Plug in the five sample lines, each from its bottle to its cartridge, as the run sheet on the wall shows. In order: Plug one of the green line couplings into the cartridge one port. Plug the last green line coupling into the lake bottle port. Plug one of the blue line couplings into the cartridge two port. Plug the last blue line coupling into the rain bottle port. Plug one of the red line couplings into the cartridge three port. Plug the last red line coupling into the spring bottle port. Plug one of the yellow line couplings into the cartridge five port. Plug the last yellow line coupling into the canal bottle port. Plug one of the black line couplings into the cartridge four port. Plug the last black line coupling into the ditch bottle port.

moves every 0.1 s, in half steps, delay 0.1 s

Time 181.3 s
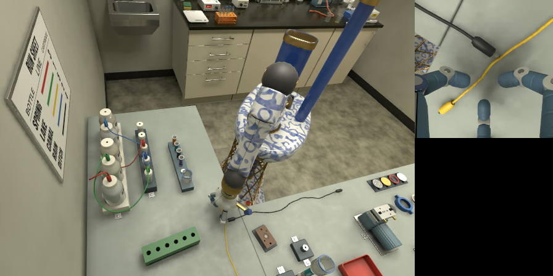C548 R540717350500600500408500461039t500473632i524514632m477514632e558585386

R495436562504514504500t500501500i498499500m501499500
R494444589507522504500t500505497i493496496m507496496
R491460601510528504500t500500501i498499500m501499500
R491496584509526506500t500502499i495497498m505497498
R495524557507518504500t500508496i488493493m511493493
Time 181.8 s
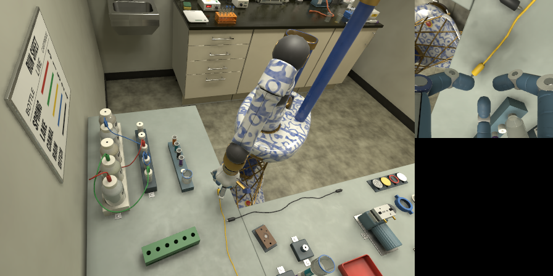C548 R538704369497600504403498477027t500477632i519511631m482511631e564572398

R499526530t500500501i502501502m498501502
R497510511501504501500i505503503
R500500503
hold
R499506496
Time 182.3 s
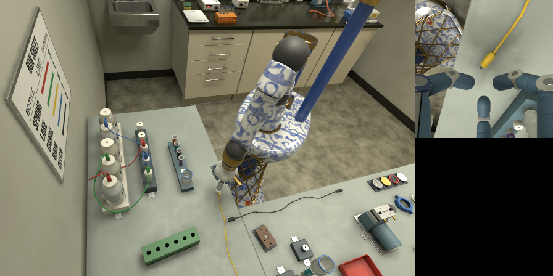C548 R538708375496600506402497483028t500478633i519511632m481511633e564573397

R497530480
R497554466500502500500
R497562469
R497554480500502500500
R497540494
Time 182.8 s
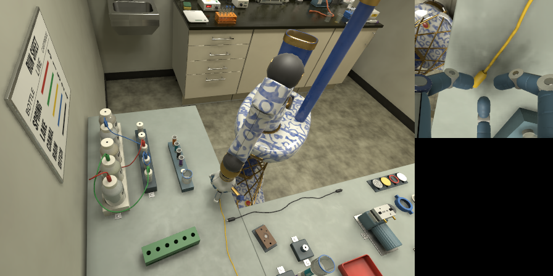C548 R537719369496600507401497484029t500477633i519511632m480511633e561580389

R499528499
R499514501
R500504500
hold
hold
R503500500t500506500i496498501m505497500
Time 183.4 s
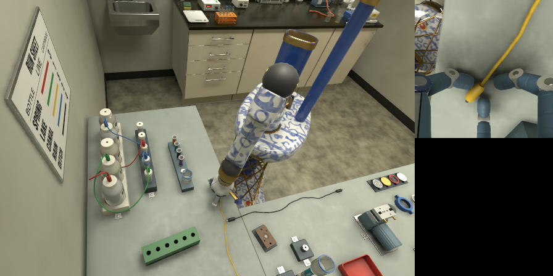C548 R537724368496600507401497484029t500477633i519511632m480511633e559586385

R503502500
Rt500506500i496498500m505497500
Rt500504500i496497500m505497500
R500500500t500501500i496497500m502499500
Rt500498499i496497500m500500499
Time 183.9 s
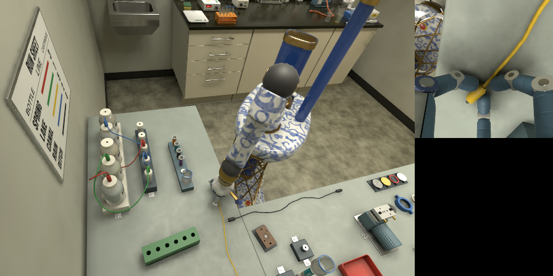C548 R537724368496600506401497484017t500484633i515508633m486508634e559586385

Ri495497500
hold
Ri495497500
Ri495497500
Ri495497499
